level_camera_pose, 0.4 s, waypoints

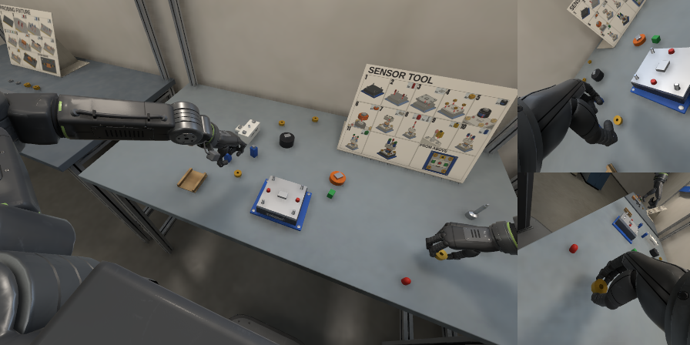R 449 542 186, 1 100 0, -92 1 38, 20, tips 13 21 104, 20 53 105, 5 53 105, -9 34 52, -18 33 47. L -77 460 425, 0 100 0, -71 0 -70, 20, tips 14 -17 90, 14 -62 92, 5 -36 62, -9 -34 55, -18 -32 50. Base. Head 22 50. Camera 591, 0 77 64, 100 0 0
R612635297501600500408501538020t500500500i500500500m500500500r500500500l500500500 L481615356500600500429500430020t500500500i500500500m500500500r500500500l500500500 B500500500 E500500

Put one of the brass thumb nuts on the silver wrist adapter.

R612631296501600500407501538005t501518495i499489497m500491496r500501497l500501497 Lt500501501i501500500l501500499
